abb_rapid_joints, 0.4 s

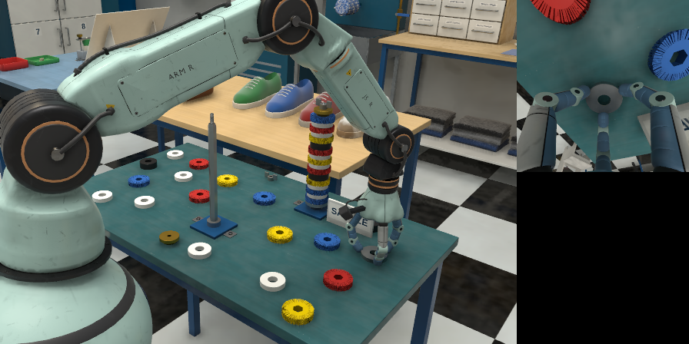R joints 21 55 77 4 40 -62, 538 -222 14, 1 -1 -100, 78 62 0, 48, tips 0 -30 146, 30 17 145, -27 16 146. Torso joints 279. Base. Camera -340 -626 612, 70 58 -41, 65 -76 2
MoveAbsJ [21.1,55.3,77.1,3.7,39.9,-62.2], vmax, fine, tool0;
g_MoveTo 48.3;
Set_thumb [0.0,-30.0,146.1];
Set_index [30.4,17.1,145.3];
Set_middle [-27.0,16.5,145.9];
Set_torso [278.8];
Set_base [0.0,0.0,0.0];

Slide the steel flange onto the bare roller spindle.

MoveAbsJ [18.5,47.7,84.1,3.0,40.4,-55.7], vmax, fine, tool0;
g_MoveTo 33.7;
Set_thumb [0.0,-19.0,142.8];
Set_index [18.3,10.7,141.5];
Set_middle [-13.9,5.5,140.9];
Set_base [0.1,0.1,0.0];
